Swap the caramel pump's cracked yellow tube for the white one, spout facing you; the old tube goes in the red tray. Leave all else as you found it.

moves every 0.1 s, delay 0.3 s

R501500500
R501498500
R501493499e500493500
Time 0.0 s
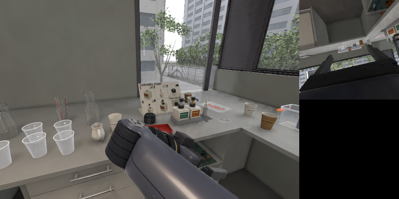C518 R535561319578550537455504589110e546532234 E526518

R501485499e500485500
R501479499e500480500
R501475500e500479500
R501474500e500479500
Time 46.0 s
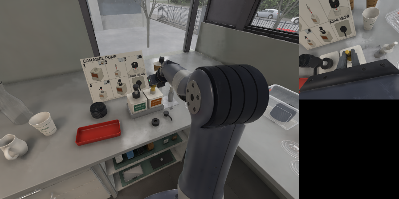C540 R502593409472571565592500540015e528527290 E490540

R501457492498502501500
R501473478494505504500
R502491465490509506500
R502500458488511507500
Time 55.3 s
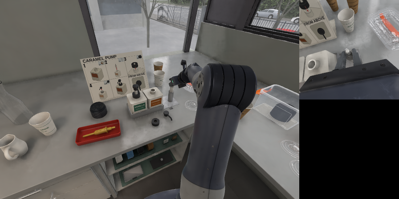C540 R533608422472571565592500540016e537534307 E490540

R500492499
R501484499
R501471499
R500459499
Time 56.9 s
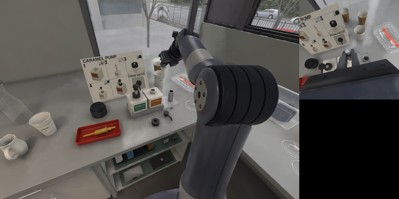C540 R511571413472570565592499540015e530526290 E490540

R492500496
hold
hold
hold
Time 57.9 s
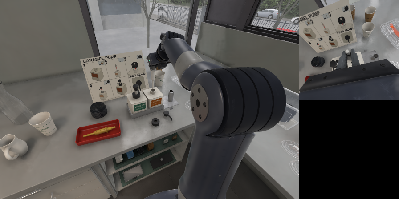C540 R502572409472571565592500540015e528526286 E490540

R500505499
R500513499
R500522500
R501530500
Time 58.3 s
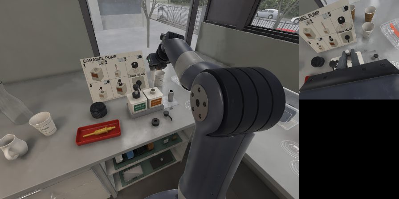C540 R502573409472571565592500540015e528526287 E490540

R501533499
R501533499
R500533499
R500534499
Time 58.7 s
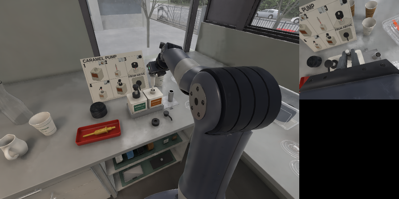C540 R502585409472571565592500540015e528526288 E490540

R500531499
R501526500
R501519500
R501512500501500500521
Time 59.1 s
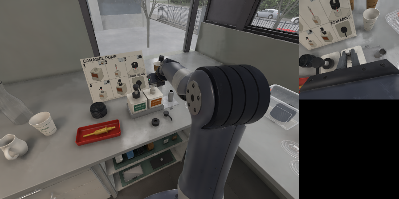C540 R502598408472571565592500540015e527527291 E490540

R500505499
R500501499500500500500
hold
R501499499
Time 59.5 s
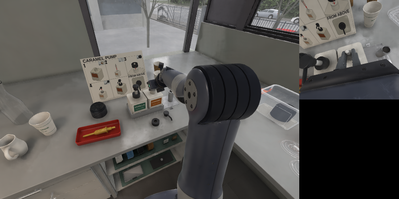C540 R502606409472570565592500540023e527528294 E490540

hold
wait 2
R503498493
R506498485500500500505
R507498475497498498500
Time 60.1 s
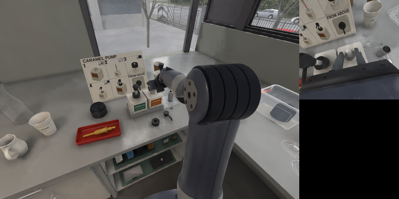C540 R502606408472571565592500540036e527528294 E490540

R507499466494496495511
R505501461491494493500
R502503460489492492509
R500505462487491491500
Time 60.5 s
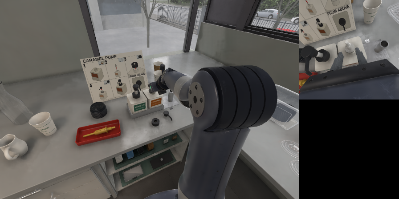C540 R504605398473574561591498542049e528525286 E490540

R500506464487491490508
R500510469487491490500
R501515473487491490500
R502519480487491491500
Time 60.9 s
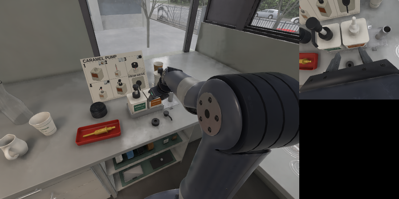C540 R505607382477587544584495554066e529524278 E490540

R502523485487491491500
R502527490487491491500
R502530493488491490500
R502530496489491491500
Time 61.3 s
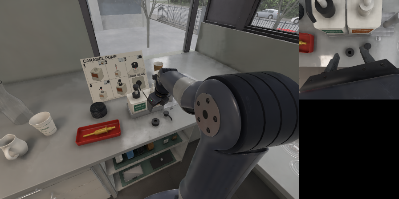C540 R505615373485596524575495566066e527525282 E490540

R502528497489492492500
R502521498492495494500
R501512499495497496500
R501505499
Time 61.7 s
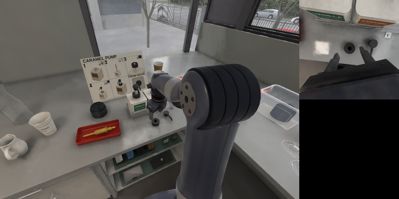C540 R506628370496600505565499576066e524528295 E490540

R501501499
R501500499500500500500
hold
hold
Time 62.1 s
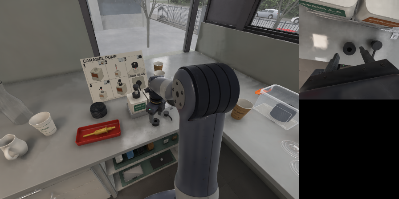C540 R506632370500600500563500578066e523530298 E490540

R501503499
R501509500500500500495
R501516500
R500520500500500500496
R500517499
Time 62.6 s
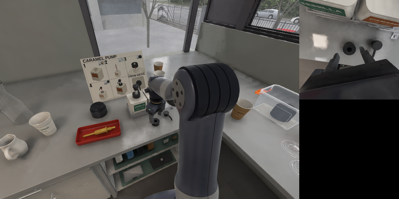C540 R506632370500600500563500578066e523530299 E490540

R501512500
R501505500
hold
hold
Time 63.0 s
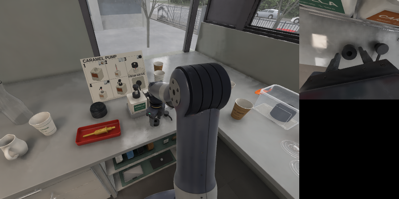C540 R506641370500600500563500578060e522532303 E490540

R500500499500500500460
R501500499500500500460
R501499499500500500460
R501499500500500500460
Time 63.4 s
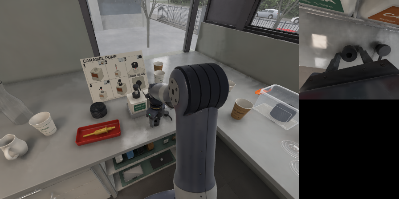C540 R506641370500600500563500578059e521532304 E490540

R500499500500500500490
R500500499500500500490
R500500499500500501490
hold
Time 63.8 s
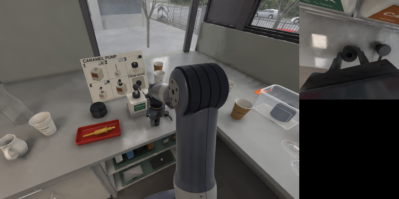C540 R506641370500600500563500578046e521532304 E490540

R501499500
hold
hold
hold
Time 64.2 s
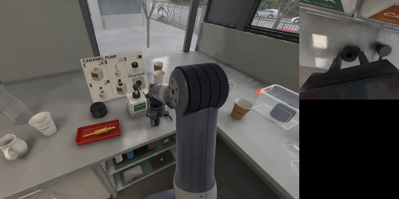C540 R506642370500600500563500578046e522532304 E490540

hold
R501493499
R501484499500499500500
R501473499500497500500
R500465499500494500500
R500464499500490500500
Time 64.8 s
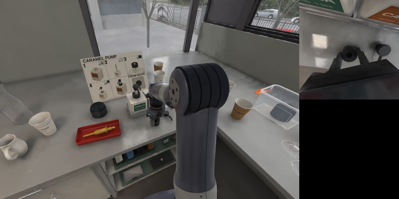C540 R506639370500600500563500578046e522531302 E490540

R500466499500485499500
R501468499500483499500
R501468500500483500500
R501468500500483500500
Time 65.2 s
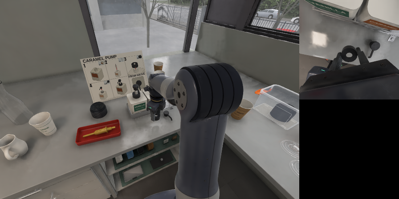C540 R506627370500600500555500584046e523529296 E490540

R501469500500482500500
R500470500500482500500
R500471502500483500500
R500474506500483500500
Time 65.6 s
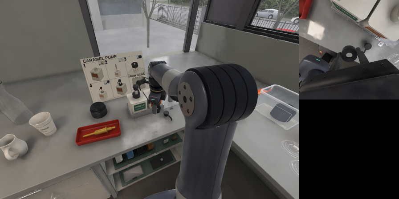C540 R506611370500600500528500596046e524527291 E490540

R500477511499483500500
R499482517499483500500
R498486522500482500500
R498490528501482500500
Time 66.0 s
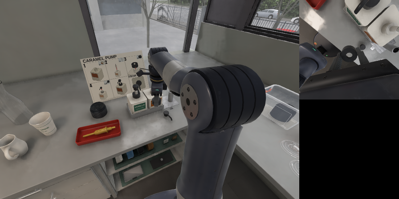C540 R506599372500600500501500600046e524527291 E490540

R497494534501483500500
R497498538500483500500
R496500541500483500500
R496501539500483500500
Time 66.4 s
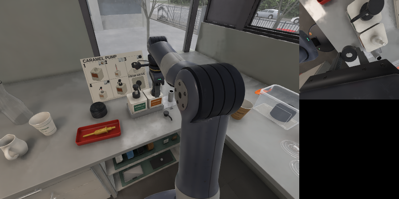C540 R505593383500600500475500597046e522531302 E490540

R497501536500484500500
R498500526501489500500
R499499516501494500500
R500499506501497500500
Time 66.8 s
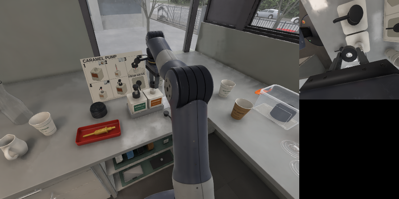C540 R503593399500600499453501588046e520540316 E490540

hold
hold
hold
R500500499500497500500
